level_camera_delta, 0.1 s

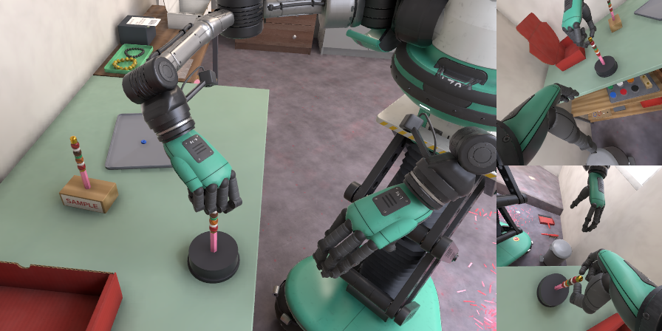R -38 463 451, 0 100 0, 78 0 -63, 9, tips 18 30 106, 18 64 108, 6 43 74, -10 40 66, -21 39 60. L 187 470 372, -1 100 0, 97 1 23, 96, tips 15 12 123, 21 -106 124, 4 -106 125, -13 -107 122, -28 -104 102. Camera 617, 3 64 77, 100 -5 0

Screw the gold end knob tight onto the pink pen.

R500500499500500500493t500505501i501495500m500500500r500500500l501500499 L500500499
